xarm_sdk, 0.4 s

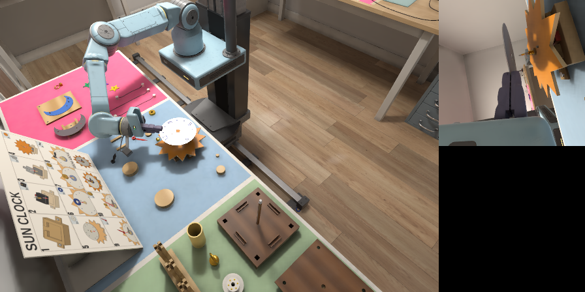R 500 448 891, -69 72 -8, 5 -6 -100, 0. Base. Camera 693 1044 1525, -36 -50 -79, -76 65 -6
arm.set_servo_cartesian([500.0, 448.0, 891.3, -94.7, 0.5, 43.6])
arm.set_gripper_position(0)
base.move(0.0, 0.0, 0.0)

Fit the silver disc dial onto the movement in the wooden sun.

arm.set_servo_cartesian([500.9, 449.4, 871.0, -95.8, 0.2, 43.5])
arm.set_gripper_position(3)
base.move(0.0, 0.1, 0.0)
